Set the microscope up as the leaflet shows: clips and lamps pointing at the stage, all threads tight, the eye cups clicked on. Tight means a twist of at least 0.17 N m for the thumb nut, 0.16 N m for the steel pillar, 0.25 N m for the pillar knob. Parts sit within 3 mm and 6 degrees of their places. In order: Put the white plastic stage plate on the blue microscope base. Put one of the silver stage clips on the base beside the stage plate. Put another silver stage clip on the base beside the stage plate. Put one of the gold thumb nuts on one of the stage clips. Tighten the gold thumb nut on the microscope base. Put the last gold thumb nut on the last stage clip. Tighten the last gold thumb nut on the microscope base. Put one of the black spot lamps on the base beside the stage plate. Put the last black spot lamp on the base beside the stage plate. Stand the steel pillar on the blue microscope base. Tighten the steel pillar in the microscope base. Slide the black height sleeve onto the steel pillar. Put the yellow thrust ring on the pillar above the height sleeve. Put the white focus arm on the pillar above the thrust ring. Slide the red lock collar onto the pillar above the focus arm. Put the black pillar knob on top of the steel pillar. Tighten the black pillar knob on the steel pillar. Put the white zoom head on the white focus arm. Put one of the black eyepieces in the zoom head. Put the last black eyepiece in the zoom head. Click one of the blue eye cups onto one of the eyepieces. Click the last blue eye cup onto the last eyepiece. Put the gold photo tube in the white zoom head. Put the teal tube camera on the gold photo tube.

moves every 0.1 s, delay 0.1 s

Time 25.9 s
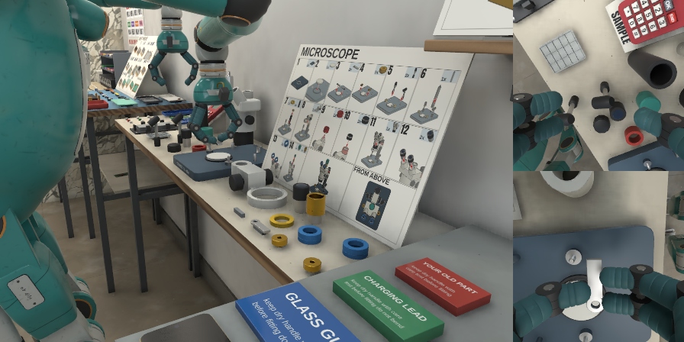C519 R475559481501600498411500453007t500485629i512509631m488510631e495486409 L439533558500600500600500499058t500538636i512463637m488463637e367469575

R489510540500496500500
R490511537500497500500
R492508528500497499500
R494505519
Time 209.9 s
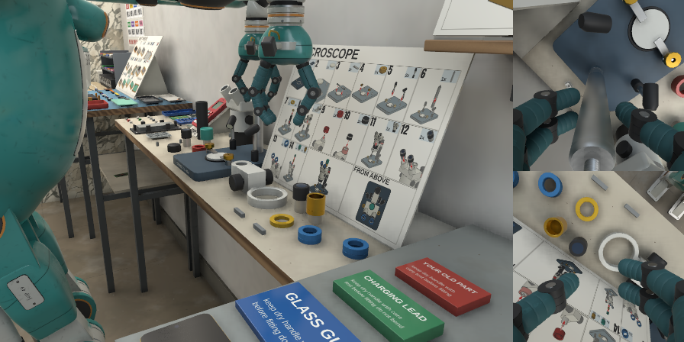C519 R512533427500600500406500534034t500474645i512525647m488525647e489483355 L500535505500600500403500522033t500525645i512475646m488475646e430471532

L500500500500496500500
L500500499500476500500i500501500
L500500499500454500500
L501500499500445500500
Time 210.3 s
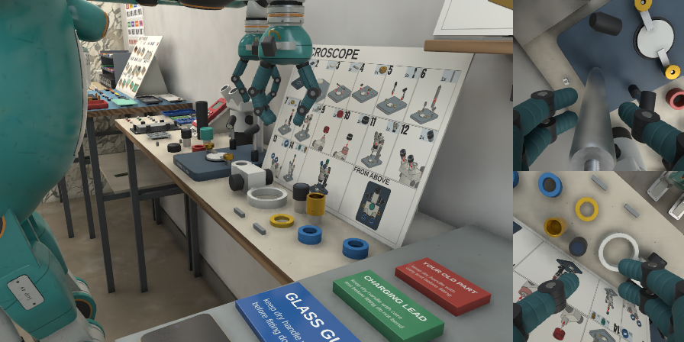C519 R512533427500600500406500534034t500474645i512525647m488525647e489483355 L500535505500600500400500497035t500526645i512474646m488474647e430471532

L501500499500444500500
L501499499500442500500
L501499499501443500500
L501500500501443500500e500504498
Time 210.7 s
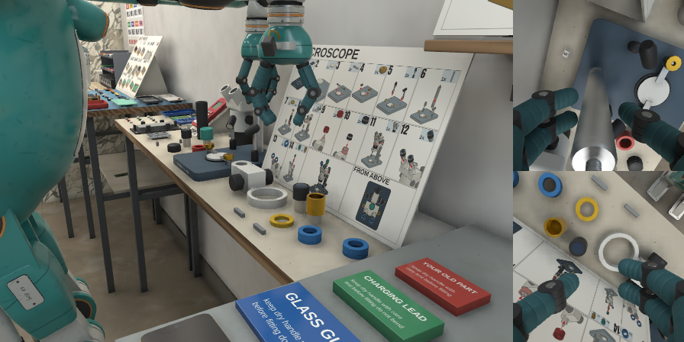C519 R512533427500600500406500534034t500474645i512525647m488525647e489483355 L500535504500600500438500422035t500526645i512475646m488474647e431471531

L501500500500443500500
L501500500500443500500
L501500500500443500500
L501500500501443500500
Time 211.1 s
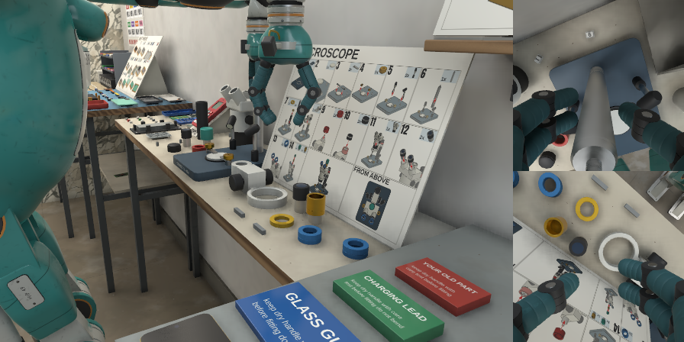C519 R512533427500600500406500534034t500474645i512525647m488525647e489483355 L501535504500600500520500402035t500526645i512475646m488474647e431472530

L501500501501443500500
L501500501500443500500
L501500501500442500500
L500500501500443500500
